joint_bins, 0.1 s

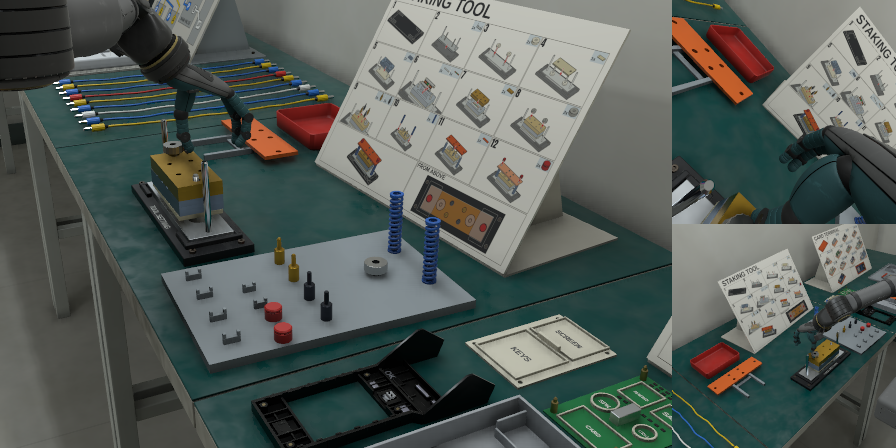R joints 56 86 85 125 -126 73 78, 483 91 89, 1 0 -100, 100 -2 1, 53, tips 14 11 104, 18 76 105, 3 77 105. Torso joints 572. Base. Camera 176 -869 434, 42 81 -42, 89 -46 1

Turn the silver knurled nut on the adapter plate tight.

128 132 126 131 123 131 130 189 128 127 128 128 128 128 128 128 128 132 128 128 128
